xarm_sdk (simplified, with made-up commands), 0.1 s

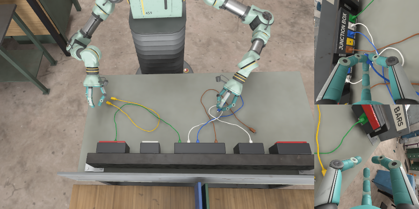R 596 -308 995, 77 -4 -63, 27 -88 39, 29, tips 0 -23 147, 19 11 147, -20 11 147. L 597 321 944, 66 -49 -56, -74 -51 -43, 7, tips 0 14 146, 6 -3 143, -11 -9 146. Base. Camera 1067 91 1988, -42 -8 -90, -2 100 -7
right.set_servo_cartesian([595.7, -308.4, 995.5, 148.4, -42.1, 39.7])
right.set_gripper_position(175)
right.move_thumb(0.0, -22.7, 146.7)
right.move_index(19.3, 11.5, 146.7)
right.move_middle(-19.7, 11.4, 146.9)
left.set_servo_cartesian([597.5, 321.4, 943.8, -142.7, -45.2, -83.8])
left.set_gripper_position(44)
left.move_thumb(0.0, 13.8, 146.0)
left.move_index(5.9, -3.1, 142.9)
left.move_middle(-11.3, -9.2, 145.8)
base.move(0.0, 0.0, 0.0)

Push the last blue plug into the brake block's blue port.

right.set_servo_cartesian([595.6, -308.7, 995.5, 148.5, -42.2, 39.7])
right.move_thumb(0.0, -22.5, 146.7)
right.move_index(19.6, 11.6, 146.8)
right.move_middle(-19.6, 12.1, 147.0)
left.set_servo_cartesian([635.5, 356.8, 945.4, -142.1, -45.8, -71.6])
left.set_gripper_position(0)
left.move_thumb(0.0, 7.8, 143.0)
left.move_index(5.4, -2.6, 142.7)
left.move_middle(-6.3, -2.2, 142.8)
